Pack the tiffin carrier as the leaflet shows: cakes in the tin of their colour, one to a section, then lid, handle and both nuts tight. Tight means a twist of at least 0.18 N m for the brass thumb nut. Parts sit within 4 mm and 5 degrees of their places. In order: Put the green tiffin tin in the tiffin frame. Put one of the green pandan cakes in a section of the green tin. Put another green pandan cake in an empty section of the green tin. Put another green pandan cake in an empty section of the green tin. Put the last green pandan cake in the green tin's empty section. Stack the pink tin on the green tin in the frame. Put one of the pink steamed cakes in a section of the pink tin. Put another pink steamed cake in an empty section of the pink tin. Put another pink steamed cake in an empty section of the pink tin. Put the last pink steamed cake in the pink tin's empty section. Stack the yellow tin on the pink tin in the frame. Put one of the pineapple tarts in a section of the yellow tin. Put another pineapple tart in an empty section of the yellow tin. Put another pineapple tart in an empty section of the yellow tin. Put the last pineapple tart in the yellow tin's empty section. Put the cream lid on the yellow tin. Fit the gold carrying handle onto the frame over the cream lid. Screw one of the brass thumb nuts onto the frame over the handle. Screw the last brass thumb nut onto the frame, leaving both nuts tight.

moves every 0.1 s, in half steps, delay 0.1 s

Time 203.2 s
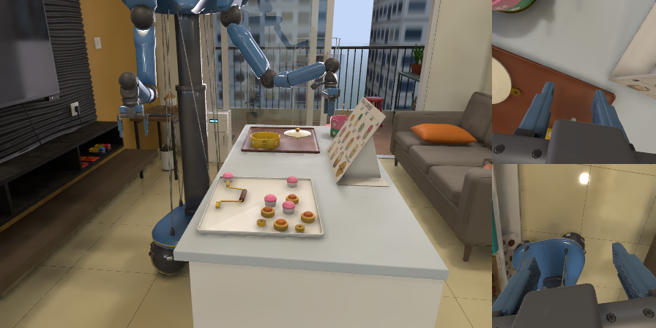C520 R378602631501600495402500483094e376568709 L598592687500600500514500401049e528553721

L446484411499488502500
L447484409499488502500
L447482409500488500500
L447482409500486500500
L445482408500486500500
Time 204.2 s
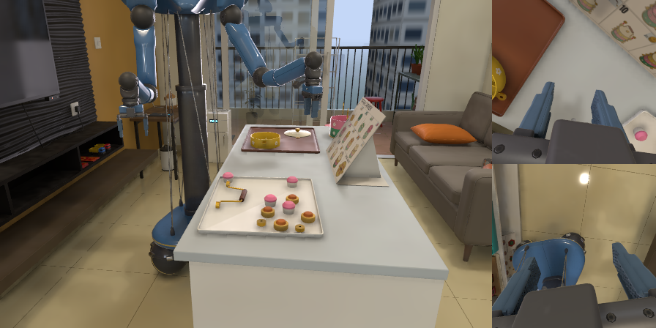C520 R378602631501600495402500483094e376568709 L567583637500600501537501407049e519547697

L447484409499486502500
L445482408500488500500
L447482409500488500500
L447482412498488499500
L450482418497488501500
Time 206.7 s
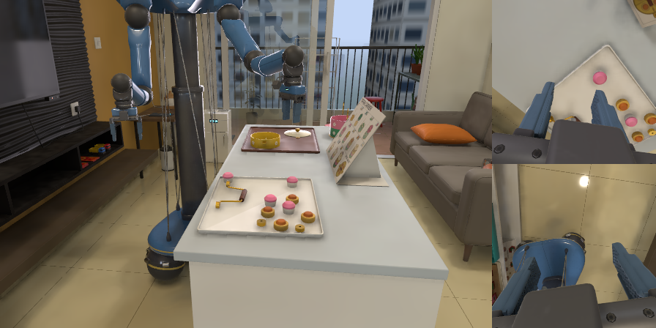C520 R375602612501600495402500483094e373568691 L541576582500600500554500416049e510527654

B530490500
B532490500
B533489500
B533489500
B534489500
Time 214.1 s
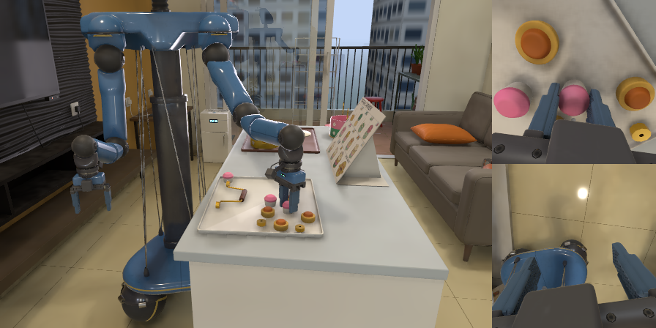C520 R364644537501600495402500483094e362610616 L532628507499600501554501416036e500570579

L499458502
L500462500498500499497
L500476500
L499490502
L500496500
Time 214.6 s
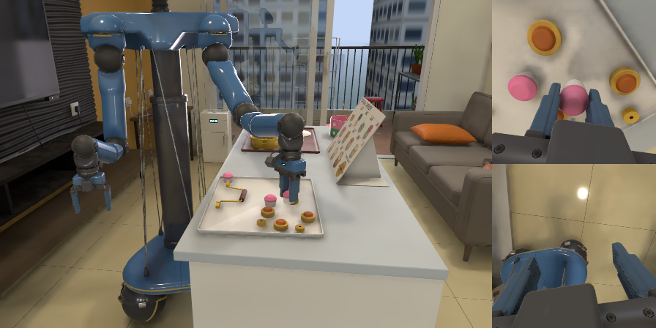C520 R364644537501600495402500483094e362610616 L532619507500600500554500416035e500570579

hold
hold
B499500500
B491503500
B477508501
B464513501
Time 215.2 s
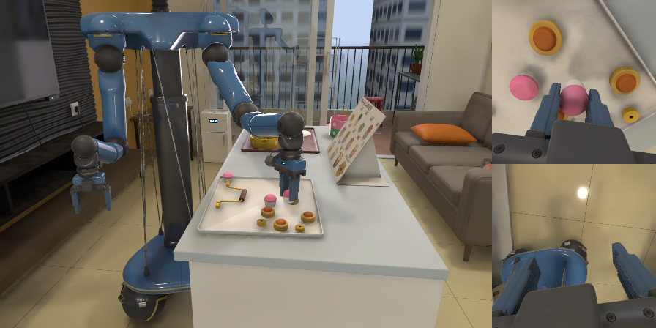C520 R365645539501600496402500483094e363610620 L532620509500600501554501416034e500570584

B457515501
B458514501
B469510501
B486505500
hold
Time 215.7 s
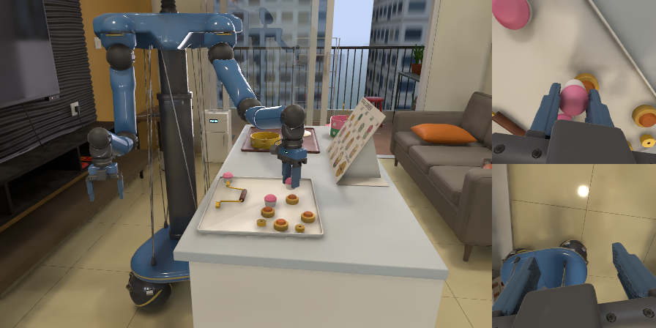C520 R369643562501600494402500482094e366610639 L537618533500600499554499416034e504570603

hold
hold
hold
hold
hold
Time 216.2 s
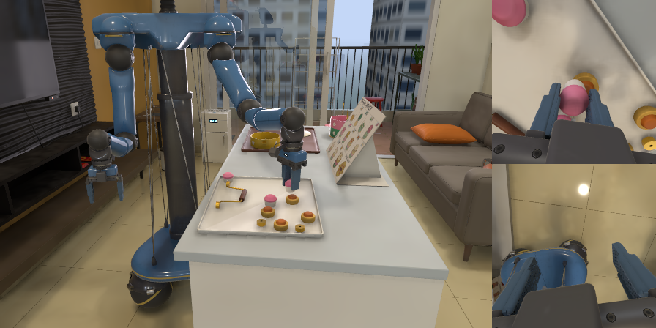C520 R368644559501600495402500482094e366610638 L536619530500600500554500416034e504570603

hold
hold
hold
L502486501490500496500
L506472509482500491500
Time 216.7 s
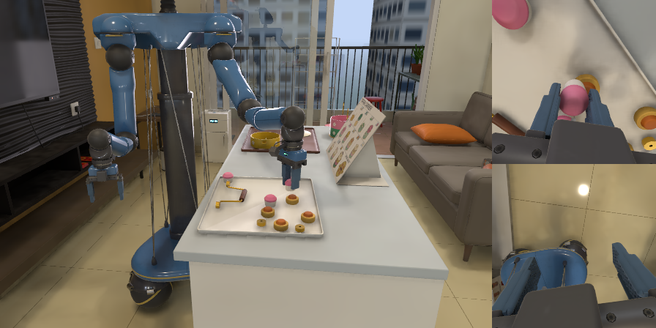C520 R368645559501600495402500482094e366610638 L536619530500600499554499416034e503571604

L515474536480500490500
L524480563480498490500
L530486583483498489500
L534490595486498489500
L535492601489498488500
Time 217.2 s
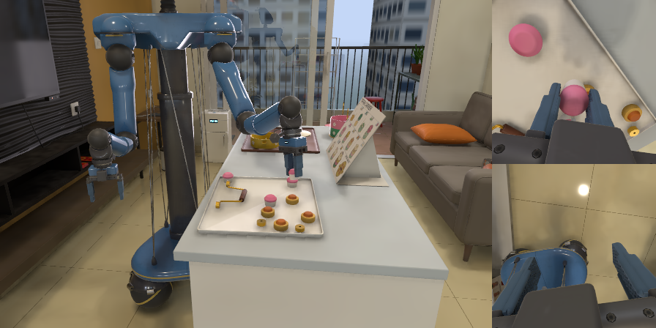C520 R368644560501600495402500482094e366610638 L542613544510598481554479418034e501590622

L534492603491500487500
L535492601493500488500
L537492602493498488500
L537492602494496487500
L539492603495496485500
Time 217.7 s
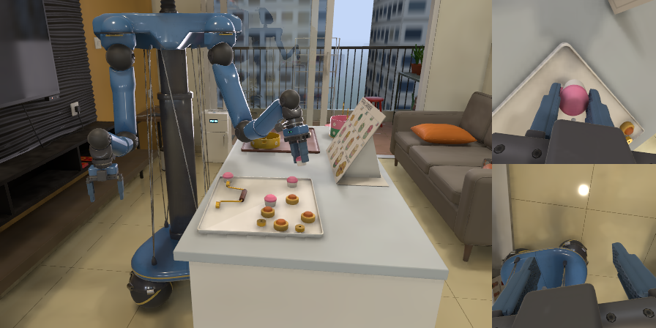C520 R368644560501600495402500482094e366610638 L552611572521594472552465422034e498602641

L539490603498498485500
L536490604499498483500
L536492604499496483500
L537492602502494482500
L539490603504494483500
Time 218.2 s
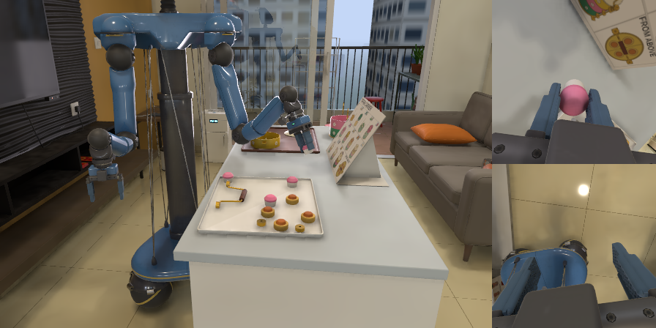C520 R368644560501600495402500482094e366610638 L563608600536588470548455425034e493608657

L537490605506496483500
L536492606510496485500
L536492606511494486500
L536490604512494489500
L535492605514494490500
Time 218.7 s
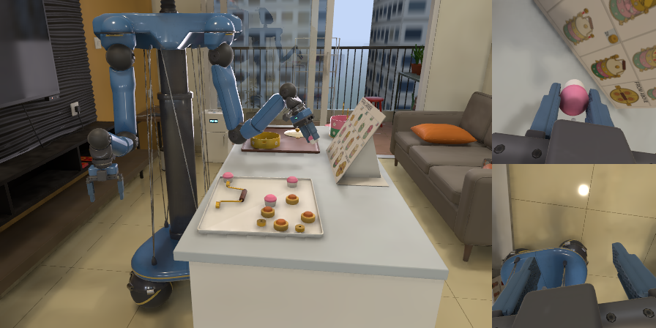C520 R368644560501600495402500482094e366610638 L574606628550584478544453423034e490610665

L536492606515492491500
L536492606516492494500
L536490606515494498500
L537492605516494501500
L540492604517494504500
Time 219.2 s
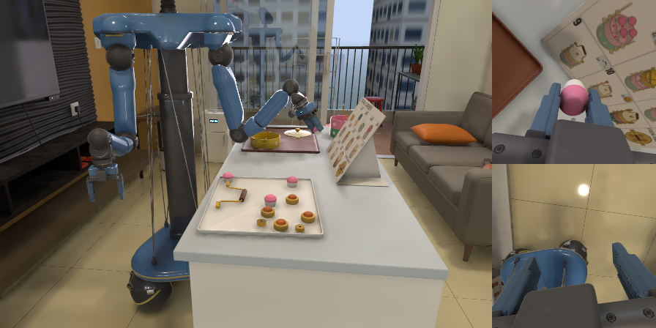C520 R368644560501600495402500482094e366610638 L584603657555583491546461420034e495609670

L543492603515494507500
L545492600512494510500
L547494597510494514500
L550494596509496515500
L551492594507496519500
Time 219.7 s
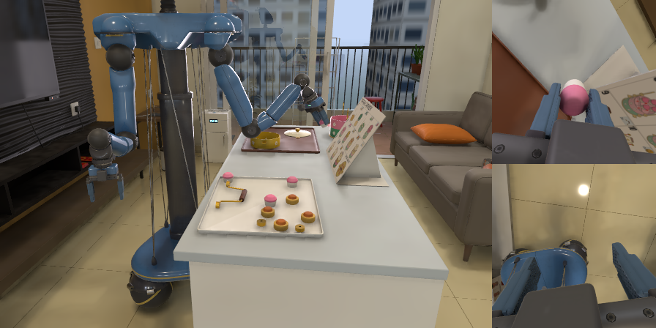C520 R368644560501600495402500482094e366610638 L597602684547588504553475419034e512602677

L553492591505496522500
L555492588502498523500
L557492586500498522500
L557492586499498523500
L557492586498498522500
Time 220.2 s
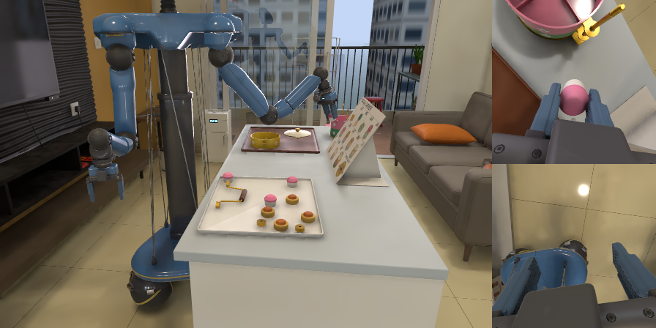C520 R368644560501600495402500482094e366610638 L612600708528596507558489419034e533586689

L556492583496498521500
L547496571497500519500
L541500559496500517500
L528510542494498517500
L513518520493498519500
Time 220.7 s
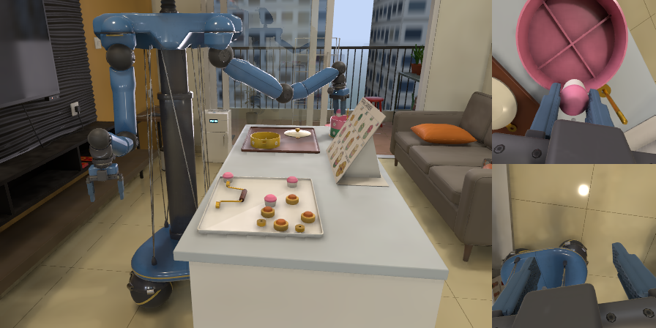C520 R368644560501600495402500482094e366610638 L626600728508600504560498420034e549560701

L502518504496500514500
L501508498498500506500
L499502497
hold
L500500500
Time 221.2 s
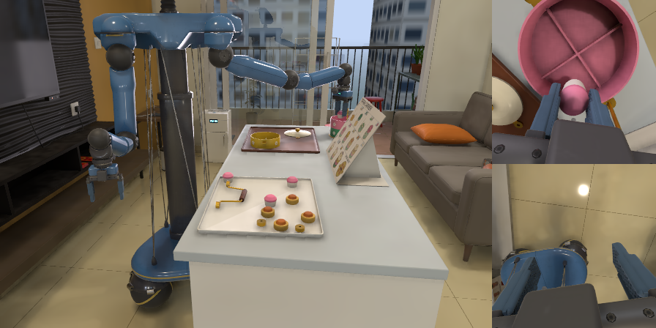C520 R368644560501600495402500482094e366610638 L626603729499600501561501420034e552552702

L500504500
L498510499
L497522498
L497536501
L497544501
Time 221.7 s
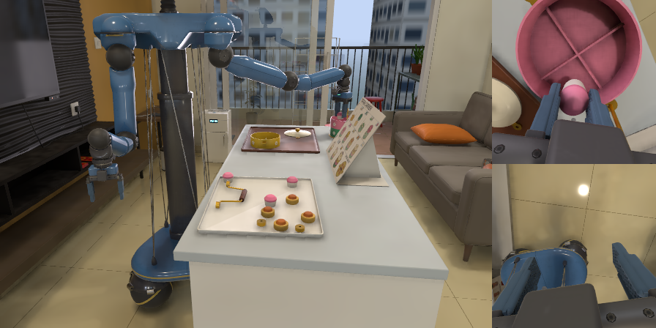C520 R368644560501600495402500482094e366610638 L626606729499600501561501420034e551554702

L500540500
L500532500
L500520500
L500512500500500500513
hold
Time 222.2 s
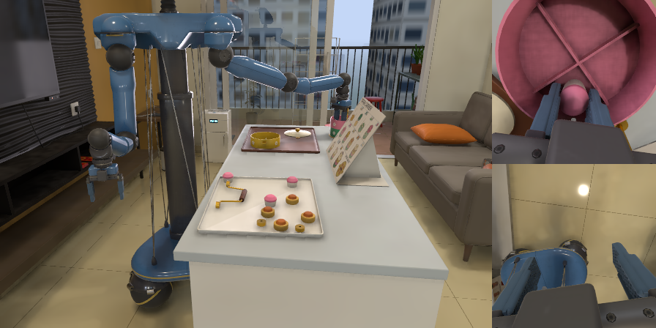C520 R368644560501600495402500482094e366610638 L626615729499600501561501420034e551555702

hold
hold
hold
hold
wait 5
L502500501
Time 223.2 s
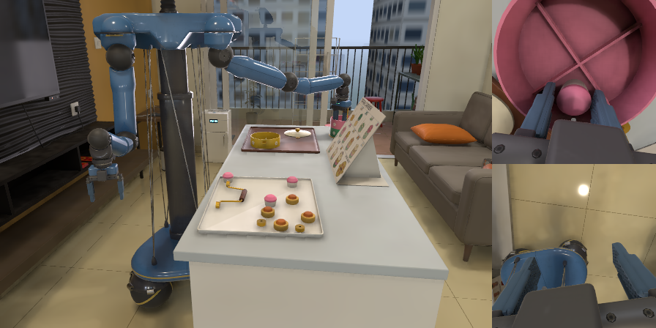C520 R368644560501600495402500482094e366610638 L626616729499600501561501420047e551555702

hold
hold
hold
L502488501504500490500
L503470502507502481500
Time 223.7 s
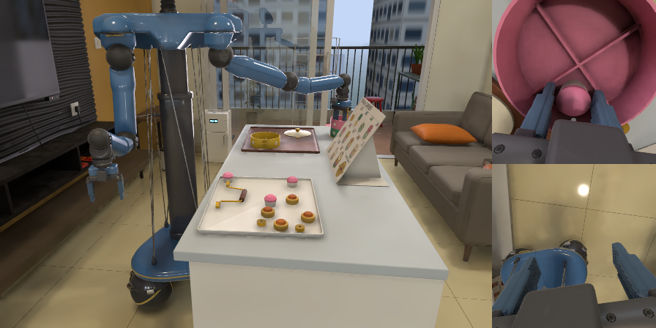C520 R368644560501600495402500482094e366610638 L626615729502600502561500420047e550557701

L502448501508504479500
L500432496508506479503
L484454473508510479500
L464484449510514480500
L448502429508518484500
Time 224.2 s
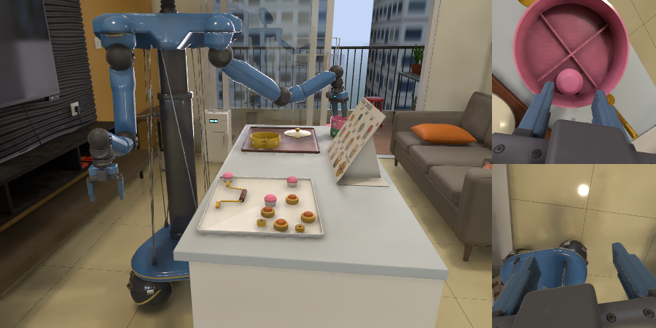C520 R368644560501600495402500482094e366610638 L623603724523597509554495416050e540577695

L440506419507518485500
L436506414506520487500
L435506413505520489500
L436508411505520489500
L438508411505520489500
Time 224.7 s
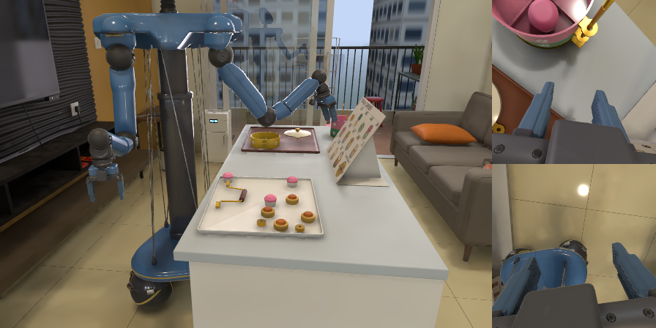C520 R368644560501600495402500482094e366610638 L605604701537592509537494407050e520597683

L438508411503520488500
L439508409501518487500
L443508407500518488500
L444506405499518487500
L447506402496518488500
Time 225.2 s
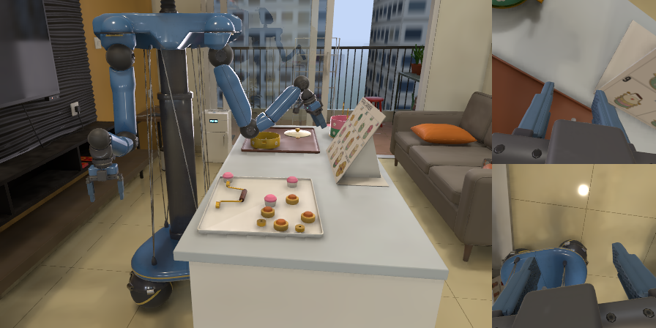C520 R368644560501600495402500482094e366610638 L589606677549587503519492402050e499607673

L449508401495520490500
L453508399495524492500
L456508398496526495500
L457508397497526498500
L458508395494524501500
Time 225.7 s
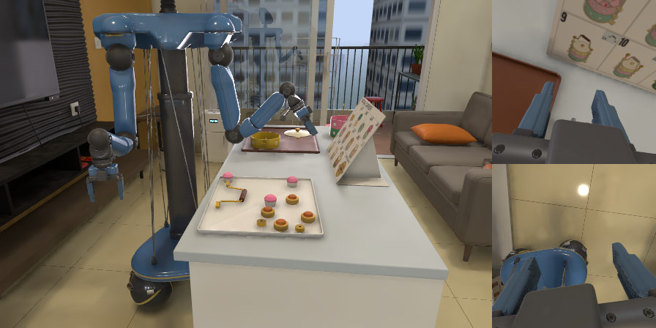C520 R368644560501600495402500482094e366610638 L575608650554583489497488401050e484611670

L459508393493524503500
L461508394494522506500
L461508394496522507500
L459508393497522508500
L458508395496522510500
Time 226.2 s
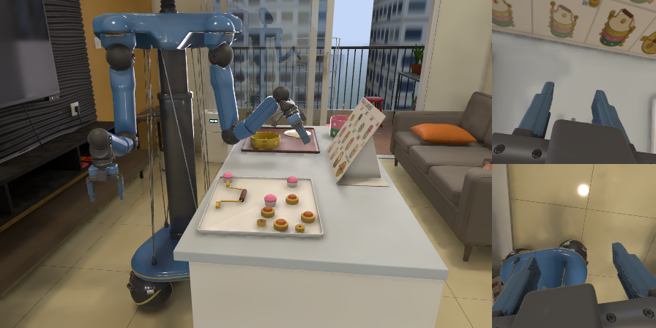C520 R368644560501600495402500482094e366610638 L563610621546585475478484404050e483611666

L458508395498524511500
L458508395501524513500
L458510395504522512500
L458510395504520512500
L457508397506520513500
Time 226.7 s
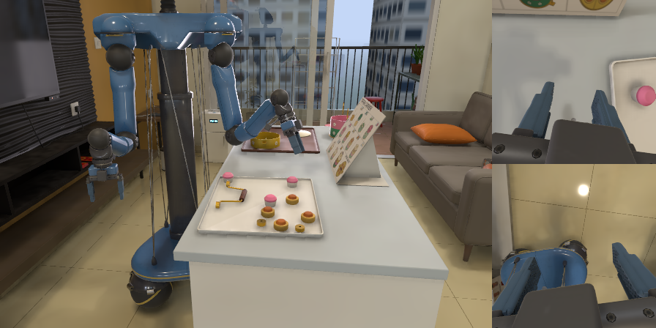C520 R368644560501600495402500482094e366610638 L551613593532590469461483410050e488609656

L459508398507522512500
L458508399508522510500
L458508399510520511500
L458508399511520509500
L458506399512520508500
